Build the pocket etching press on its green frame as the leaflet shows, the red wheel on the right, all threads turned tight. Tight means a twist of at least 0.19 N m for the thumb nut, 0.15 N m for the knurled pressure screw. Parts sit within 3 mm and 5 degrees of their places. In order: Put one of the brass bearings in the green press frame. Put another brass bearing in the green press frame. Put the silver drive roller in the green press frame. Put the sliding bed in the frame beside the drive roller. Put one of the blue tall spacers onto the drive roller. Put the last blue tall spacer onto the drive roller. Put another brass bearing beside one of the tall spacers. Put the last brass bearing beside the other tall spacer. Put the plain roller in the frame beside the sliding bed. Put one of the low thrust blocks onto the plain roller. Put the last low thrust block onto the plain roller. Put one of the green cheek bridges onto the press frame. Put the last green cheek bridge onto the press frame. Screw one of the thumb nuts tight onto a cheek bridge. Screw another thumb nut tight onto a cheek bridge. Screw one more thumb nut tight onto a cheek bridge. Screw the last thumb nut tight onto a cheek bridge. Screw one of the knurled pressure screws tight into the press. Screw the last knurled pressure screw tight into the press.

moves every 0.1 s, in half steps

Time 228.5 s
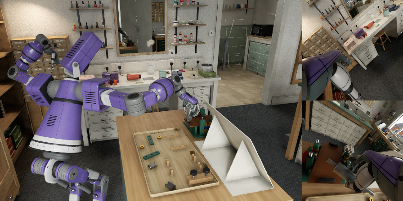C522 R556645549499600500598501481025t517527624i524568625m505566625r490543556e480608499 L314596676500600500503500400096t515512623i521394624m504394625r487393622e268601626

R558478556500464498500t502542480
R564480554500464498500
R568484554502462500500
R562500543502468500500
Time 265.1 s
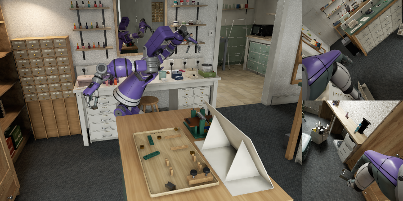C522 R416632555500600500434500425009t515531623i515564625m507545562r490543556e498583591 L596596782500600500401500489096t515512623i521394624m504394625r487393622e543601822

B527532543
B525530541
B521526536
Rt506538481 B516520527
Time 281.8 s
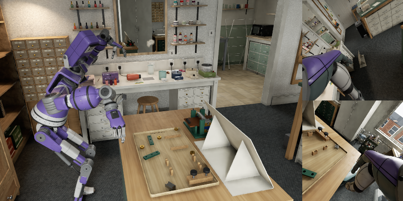C522 R462643479503600501540500409017t515524625i515569626m507544574r490540566e376609510 L428596739500600500411500455096t515512623i521394624m504394625r487393622e363601759

B501496501
B502492502
B503487502
B504483503
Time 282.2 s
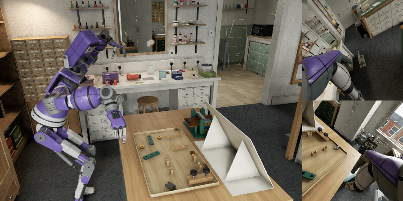C522 R464643477503600501541499409017t515524625i515569626m507544574r490540566e378609507 L428596737500600500411500455096t515512623i521394624m504394625r487393622e363601756

B505480503
B506476504
B507473505
B508471506
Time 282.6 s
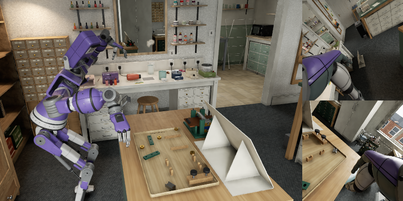C522 R470643469503600501542500409017t515524625i515569626m507544574r490540566e383609498 L431596728500600500412500453096t515512623i521394624m504394625r487393622e366601747

B509468506
B509466506
B509464506
B509463506
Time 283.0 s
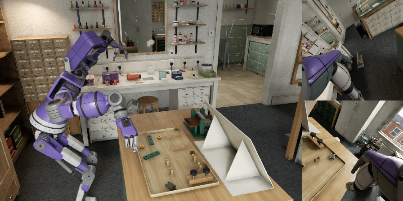C522 R479643457503600501544500410017t515524625i515569626m507544574r490540566e391609485 L435596716500600500412500452096t515512623i521394624m504394625r487393622e369601733

B510462507
B510462507
B510462507
B510463506
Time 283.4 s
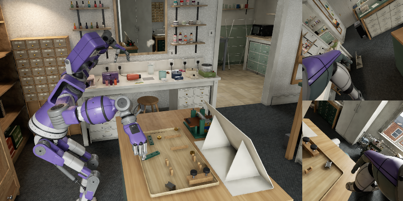C522 R488643444503600501545500411017t515524625i515569626m507544574r490540566e401609470 L440596702500600500413500450096t515512623i521394624m504394625r487393622e373601718

B510463506
B509465506
B508467506
B508470506
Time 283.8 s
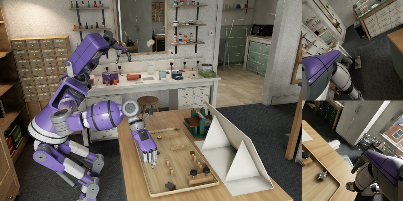C522 R498643432503600501547500412017t515524625i515569626m507544574r490540566e410609456 L444596688500600500414500448096t515512623i521394624m504394625r487393622e378601704

B507472505
B506475505
B506478504
B505482503
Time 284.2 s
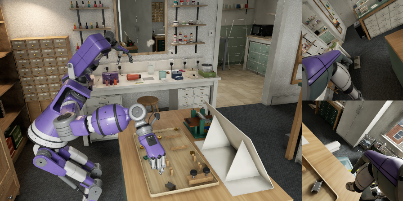C522 R505643423503600501548500412017t515524625i515569626m507544574r490540566e416609447 L447596679500600500415500447096t515512623i521394624m504394625r487393622e381601694

B504486502
B502490502
B501494501
hold
